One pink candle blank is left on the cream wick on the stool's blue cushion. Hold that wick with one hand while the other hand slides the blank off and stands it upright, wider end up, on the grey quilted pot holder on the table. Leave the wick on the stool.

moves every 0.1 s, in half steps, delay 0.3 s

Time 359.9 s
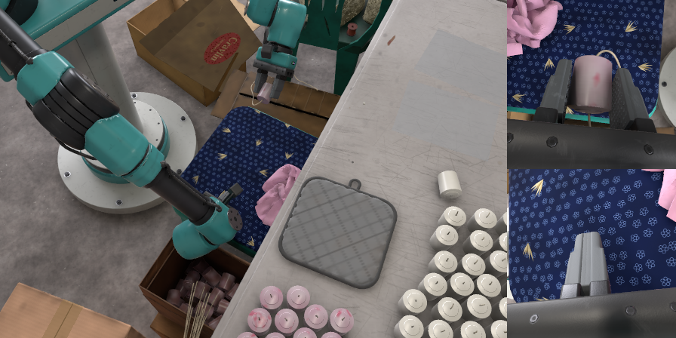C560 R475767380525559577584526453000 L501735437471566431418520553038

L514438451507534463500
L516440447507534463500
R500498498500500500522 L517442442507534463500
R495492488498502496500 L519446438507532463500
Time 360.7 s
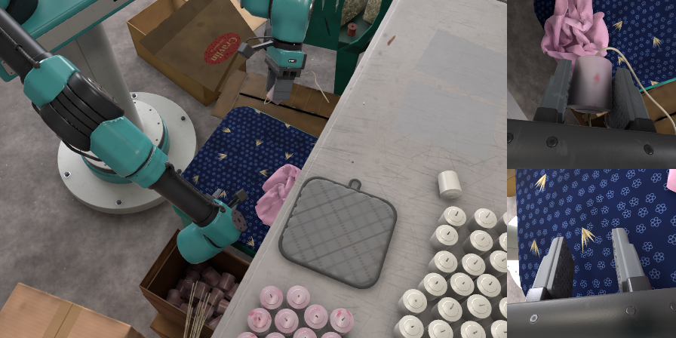C560 R473767378521558578581534453048 L508707413487587453479544587038

R469438468488512475500 L529450409509532461500
R470436474488512475500 L530454405511532463500
R470436476488512475500 L532456395513532465500
R477452484492510481500 L533462391515530467500
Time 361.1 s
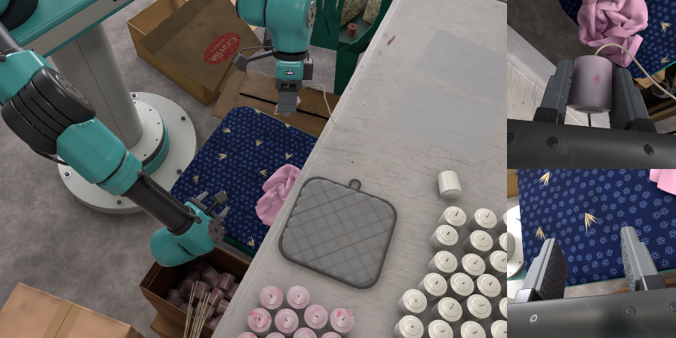C560 R467756370536559572581517444054 L513696395502592460514539591038

R483466489495506486503 L535466387515528467500
R492482495 L533474391514524469500
L532482397514522473500
R500500500500500500500 L530492405512518477500
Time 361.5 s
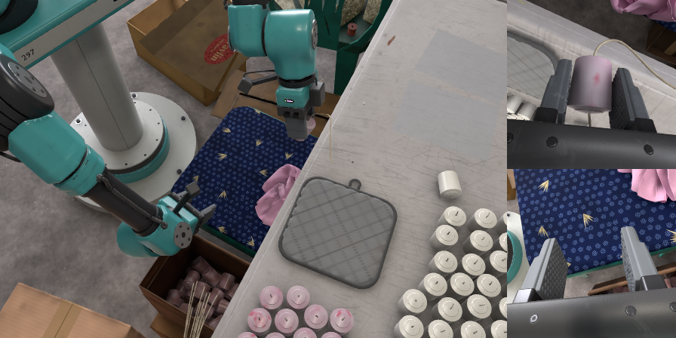C560 R462745366551558564578501438057 L519687372517593468543522587038

L527498412510514481500
L524504422507512483500
L522510428505510486500
L520516430501504488500
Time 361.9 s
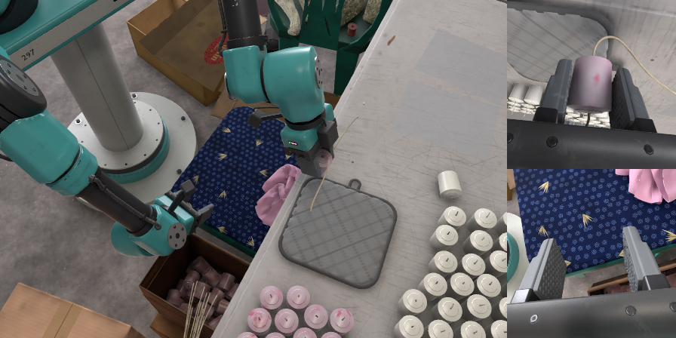C560 R462744366551558564578500438057 L525685353528592473557507582038

L520522430495500488500
L519526438491498489500
L516526451491498491500
L511522467494498495500
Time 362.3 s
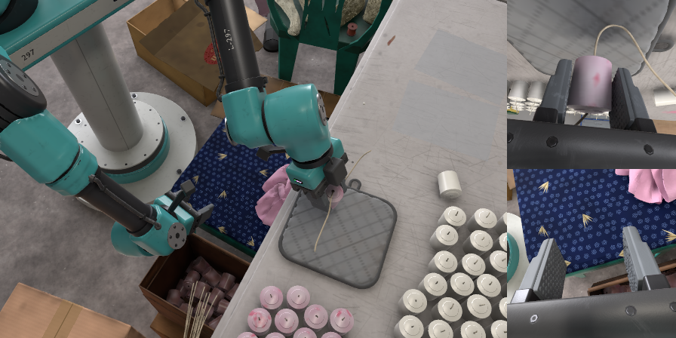C560 R462744366551558564578500438057 L529687335536589473562499579038

L509518481494498497500
L505508492
hold
hold
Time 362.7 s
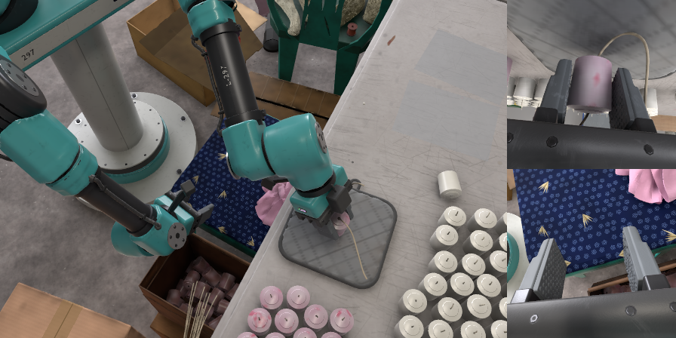C560 R462744366551558564578500438057 L532691327541586469561500580038

hold
hold
hold
hold
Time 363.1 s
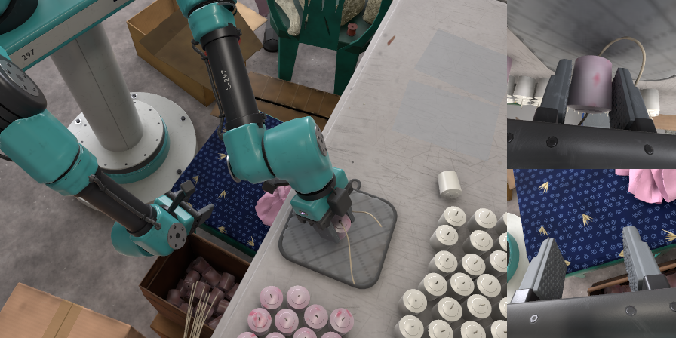C560 R462744366551558564578500438057 L532692327541586468561500580038

hold
L500504498
L500508498
L500510500
L502510500
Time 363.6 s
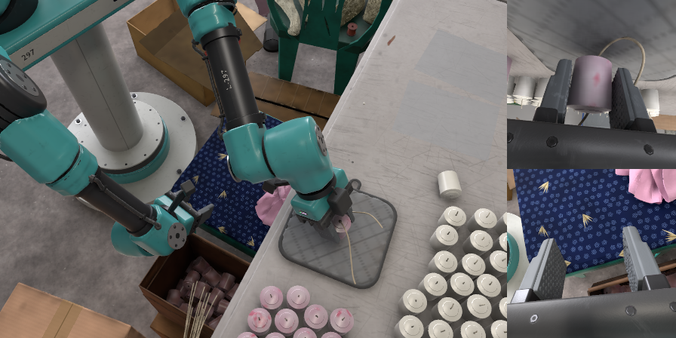C560 R462744366551558564578500438057 L532692327541586468560500580038

L500512500
L500512500
L500512500
L500512500
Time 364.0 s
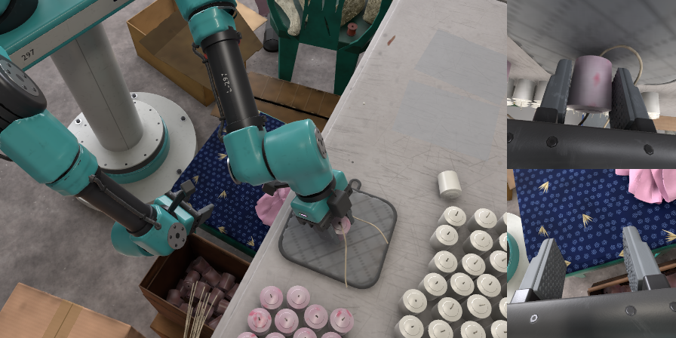C560 R462744366551558564578500438057 L532694327541586468560500580038

L500512500
L500500502
L500498502
hold
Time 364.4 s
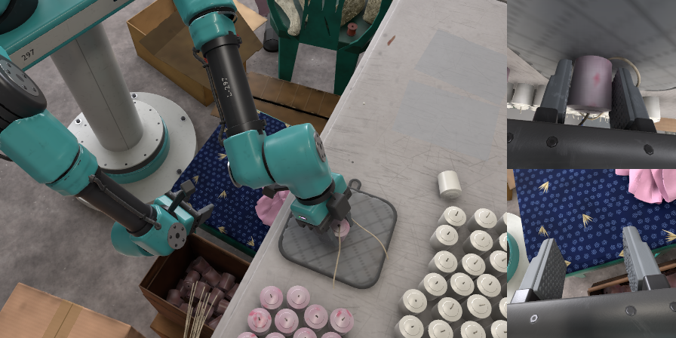C560 R462744366551558564578500438057 L532696327541585468561501580038

hold
hold
hold
hold
